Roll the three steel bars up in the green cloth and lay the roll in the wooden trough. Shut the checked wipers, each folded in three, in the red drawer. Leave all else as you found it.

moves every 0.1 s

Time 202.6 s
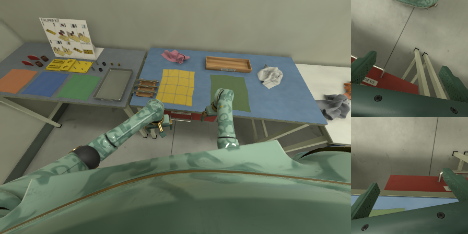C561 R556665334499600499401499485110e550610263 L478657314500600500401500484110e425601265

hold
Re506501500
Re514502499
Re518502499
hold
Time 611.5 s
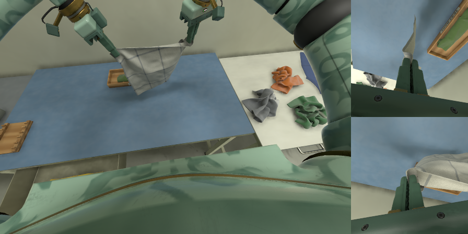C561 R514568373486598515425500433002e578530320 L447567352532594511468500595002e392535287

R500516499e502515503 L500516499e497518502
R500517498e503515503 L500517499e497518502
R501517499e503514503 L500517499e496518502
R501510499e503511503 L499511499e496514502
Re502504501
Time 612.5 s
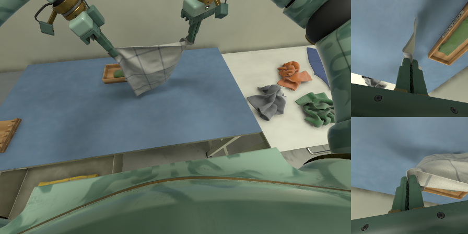C561 R515565369486598515425499434002e580526319 L447565349532594511468500595002e391533286

hold
L500499499
hold
hold
hold
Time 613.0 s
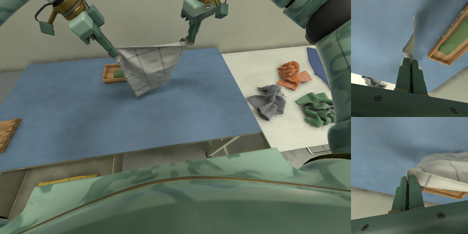C561 R515565369486598515425499434002e580526319 L447565349532594511468500595002e391533286

hold
hold
hold
R497503506 L497503506
R493507512 L495507511
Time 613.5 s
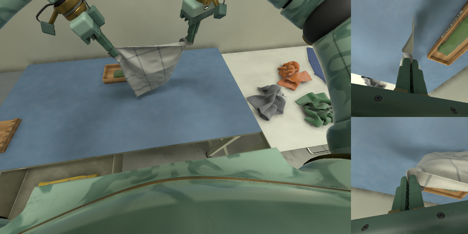C561 R514566371486598515425499434002e579527319 L446566351532594511468500595002e391534286

R492511513 L494511512
R494512510 L496513509
R501512501 L503513499501499501500
R506512493 L509512489502498502500
R510514486500500499500 L513513480502497502500
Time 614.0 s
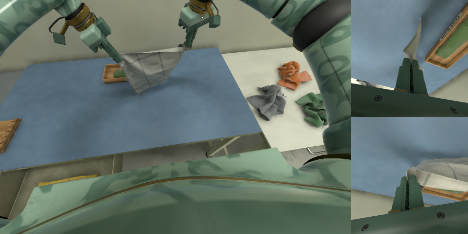C561 R514573372486598516425500434002e577531320 L448573351530594513466498594002e391537286

R513515483 L515515476502497503500
R512517484 L515517476502497503500
R512520485499500500500 L515520477502497502500
R512522485498500499500 L515522478502497502500
R512524485 L515524478501497503500
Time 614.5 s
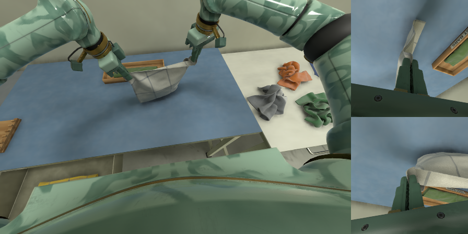C561 R521584364487598514425500434002e587536317 L456584338524595518461492592002e388542283

R512526485 L515526477501496503500
R512527484 L516527477502496502500
R512527484499499499500 L515527477502497502500
R511527485 L515527477502497503500
R511527485499500499500 L515527478502497503500
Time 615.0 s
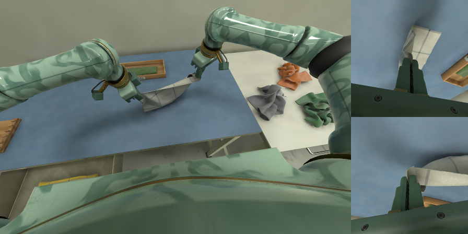C561 R527599356489598513425500434002e596544313 L464599326518596523456487589002e389549282

R512527485 L515527479502497503500
R512526485 L515525478502497503500
R512525485499500499500 L515525477502497502500
R512525485 L515526477502497502500
R511525485 L515525477502497503500
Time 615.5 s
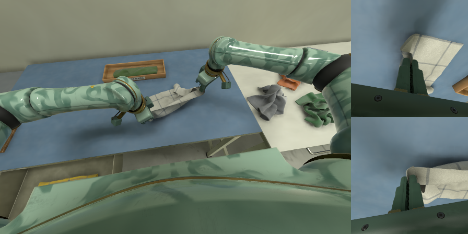C561 R534613348490599512425500434002e602551307 L473614314511595528451481585002e395558284

R511524485 L514524478502497503500
R511523486499500500500 L514523479502497503500
R509521488499500499500 L512521482502497502500
R508519490 L510519485502498502500
R506517492 L508518488501498502500e511517497
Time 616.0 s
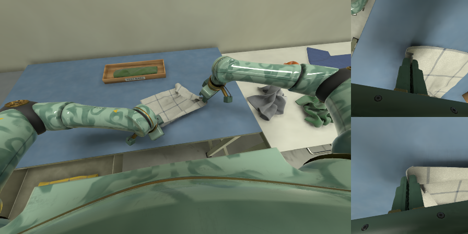C561 R539626341491599511425500434002e607556302 L479626304506595532448476582002e404567286

R505515493 L506516490
R505514493 L505514491501499501500
R504512494 L505512492501499501500
R503509496 L504509494
R502506498 L502506496
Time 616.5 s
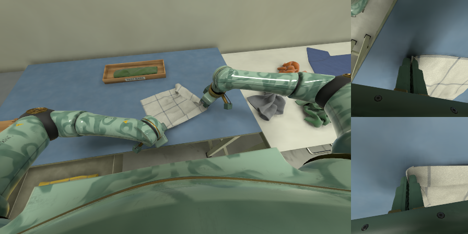C561 R541633339491599511425500434002e608559300 L482633301503595532447474581002e408574284

L501504498500499500500
hold
R500500500 L500501499500500500500
hold
hold
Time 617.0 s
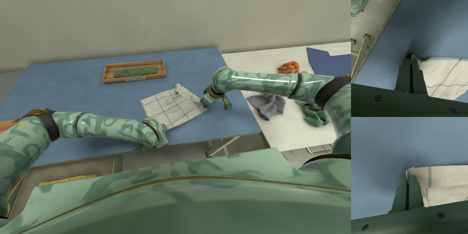C561 R541633338491599511425500434002e608560300 L482633300503594533447474580002e409575284

L501501498
L502500497
L502500496
R500499500500500500510 L503500495500500500510
R500499499500500500505 L503500496500500500505
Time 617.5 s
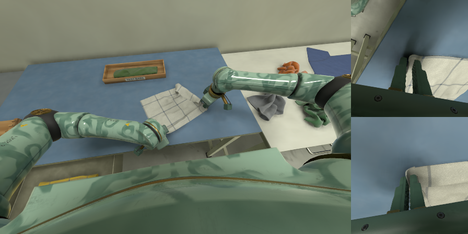C561 R541633338491599511425500434013e608560300 L483633299503594533447473580011e410575284

R500500499500500500507 L503500496
L502500497
R500499500500500500507 L501498498500500500512
R500498500 L500498498
R500497500500500500507 L501498498500500500514
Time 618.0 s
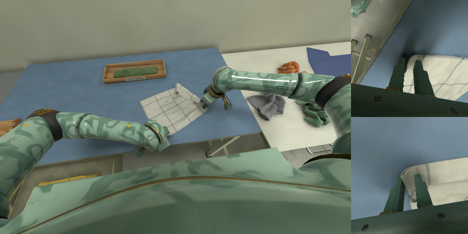C561 R541633338491599511425500434026e608559300 L484633298503594533447473580022e410576284

L502498498
R500498499 L502498498
R500495499 L502497497
R500494500 L502495496
R501496500 Le503486511
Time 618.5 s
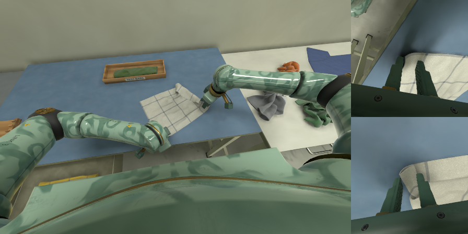C561 R541631338491599511425500434026e609559300 L485631296503594533447474580022e411575285

R501498500500500500503 Le505473520
Le507469521
Le509468519
Le511468518
R500497499 L500498499e510475513
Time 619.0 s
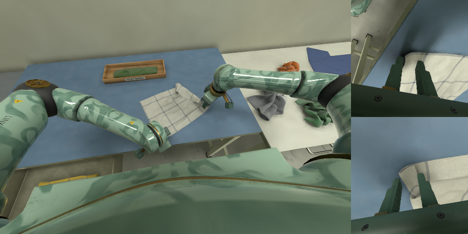C561 R541630338491599511425500434029e609558300 L485631296503594533447474580022e416559295

R500492500 L501495497e505488506
R500490500 L502493496e505490505
R500494499 Le513476510
Le521462514
Le527458513
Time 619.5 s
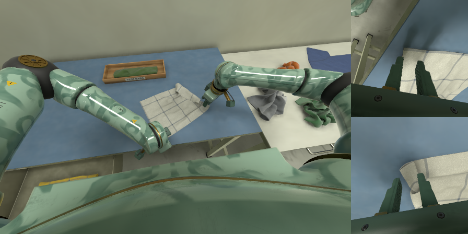C561 R541627338491599511425500434029e609557300 L486629295503594533447474580022e423547300

Le530458510
Le533457507
Le535460503
Le537463499
R500499499500500500503 L499499499500500500503e538468495
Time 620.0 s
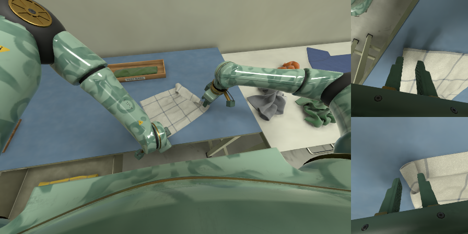C561 R541627338491599511425500434029e609557300 L486630295504594533447474580025e442525303

R500494499 L500496498e522479496
R501488500 L501492497e505489498
R500490500 L501493498e505489498
L501497499e515488495
R500499499 L501499499e517488495
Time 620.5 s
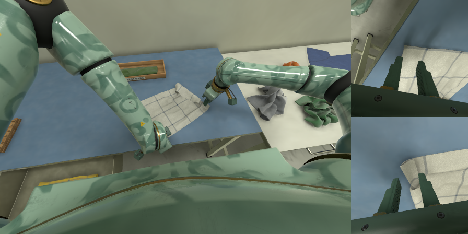C561 R542624338491599511425500434032e610555300 L486627294504594533447474580025e450516301

R501494500 L500496499e515486494
R501490500500500500503 L499492499499501500503
R500490499 L496491501498503500500e489491499
R499492499 L491491505497505500500e472496502
R497495498 L485491508496507500500e461495502
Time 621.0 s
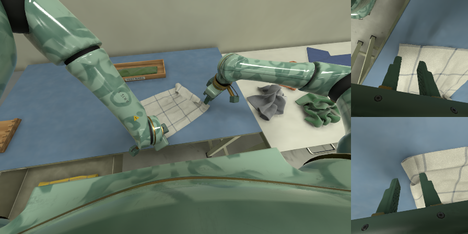C561 R542620338491599511425500434035e611553300 L483623296505595529451477584028e448511300

R496496496 L480491511495510499503e454492499
R494496494500501499500 L476491513494513499500e450492495
R493496492 L474491514493515500500e451492491
R491496490500501500500 L473492516492516500500e457492489
R491496489499502500503 L473492517492517500504e466490488
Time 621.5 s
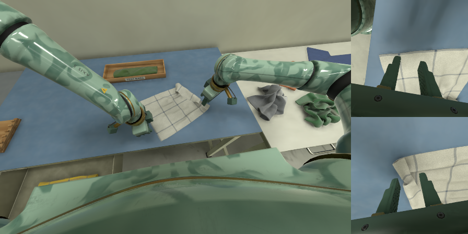C561 R538618335492599511424501435035e609553301 L471619302511598516472488595031e423506296

R490497488499502500500 L474492518493518500500e470494488
R488498487500502500500 L476493519494518500500e467505489
R487497488500502500500 L480495519495517500500e467514491
R487497488499502500500 L484496517496517500500e471519493
R487498487499502500500 L489497515497516501500e479520496
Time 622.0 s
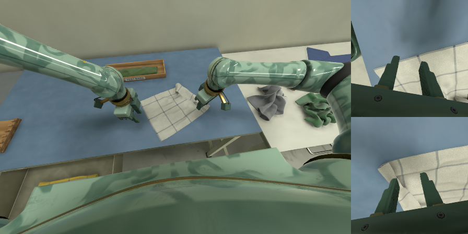C561 R532617328492599510421500438038e606553304 L459615313515599501504498600035e405510291

R487499487500502500500 L494499515498514501503e486522499
R486499488500502500500 L497501516499514501500e491521501
R486499489 L498502517500514501500e494523502
R485500489499502499500 L499502518500514501500e497523503
R483501488 L499503518500515500500e499521503
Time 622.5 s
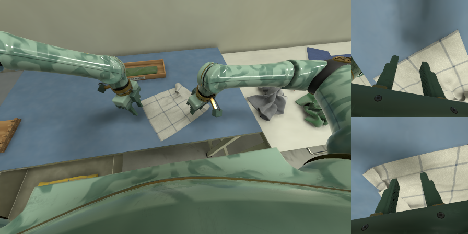C561 R524616322493599510419500441038e599554308 L457616322512599495530501595038e400522291

R480501487500502500500 L499503519501516500500e503516504
R478502486500503500500 L499504519501516500500
R475503486499503500500 L500505519501516500500
R474504486499503500500 L501505518501515500500
R472504486500503500500 L501505518501515500500
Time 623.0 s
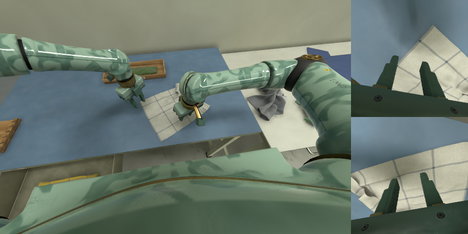C561 R510618314495599509416501446038e586556314 L457619334510599492560501580038e404530294

R472504485500503500500 L500505518501515500500
R472504485500503501500 L501505517501514500500
R472504486500503501500 L501504516501514500500
R473504486500503500500 L501504514500513500500
R474504487499502500500 L500504513500512500500
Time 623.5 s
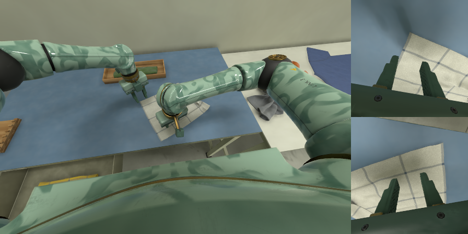C561 R496621307495599510413501450038e569558317 L457621342508599490578500563038e410537297

R476504489499502500500 L500504513501510500500
R479504489500502500500 L501504511501509500500
R482503491500502500500 L501503509501508500500
R486502493 L501502506501506500500
R490501495500501501500 L500501504500504501500
